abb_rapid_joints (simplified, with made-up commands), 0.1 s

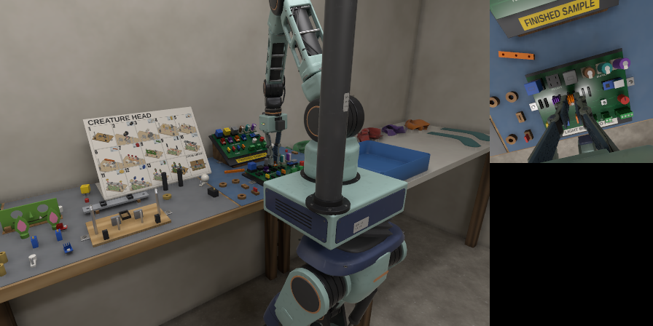R joints 5 28 -18 117 13 37 -30, 431 -144 67, 0 -1 -100, -1 -100 1, 14. Torso joints 394. Base. Camera -444 580 448, 79 -53 -33, -56 -82 -3
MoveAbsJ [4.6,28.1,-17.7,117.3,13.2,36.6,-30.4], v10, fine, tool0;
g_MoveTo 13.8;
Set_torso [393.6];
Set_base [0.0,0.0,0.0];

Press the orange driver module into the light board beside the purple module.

MoveAbsJ [4.7,28.2,-17.6,117.3,13.3,36.4,-30.4], v10, fine, tool0;
g_MoveTo 0.4;
Set_base [-0.1,0.0,0.0];
